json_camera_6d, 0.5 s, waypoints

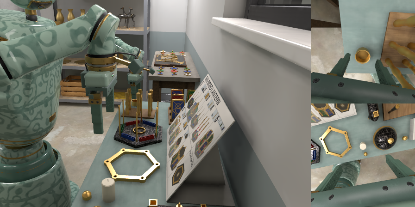R -124 33 593, -2 93 37, -4 37 -93, 110. L -105 -48 1304, -3 92 39, -26 37 -89, 63. Base. Camera 516, 3 -92 -38
{"right": {"position": [-0.124, 0.033, 0.593], "rotation": [0.999, 0.035, -0.029, -0.040, 0.373, -0.927], "gripper": 0.110}, "left": {"position": [-0.105, -0.048, 1.304], "rotation": [0.965, 0.126, -0.232, -0.262, 0.366, -0.893], "gripper": 0.063}, "base": [0.000, 0.000, 0.000]}

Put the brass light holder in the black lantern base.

{"right": {"position": [-0.124, 0.033, 0.593], "rotation": [0.999, 0.035, -0.029, -0.040, 0.373, -0.927], "gripper": 0.110}, "left": {"position": [-0.110, -0.012, 1.321], "rotation": [0.965, 0.126, -0.232, -0.262, 0.366, -0.893], "gripper": 0.063}, "base": [0.000, 0.000, 0.000]}
